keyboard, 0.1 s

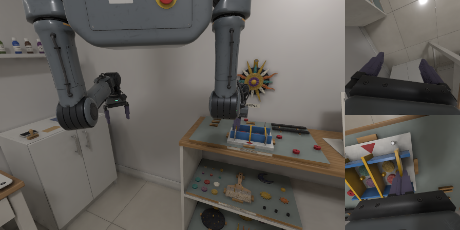R 335 384 840, 0 100 0, -91 0 42, 5. L -304 307 845, 0 100 0, -82 0 -57, 94. Base. Camera 456, -1 33 94, 100 4 0

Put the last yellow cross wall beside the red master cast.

R> f2 x5
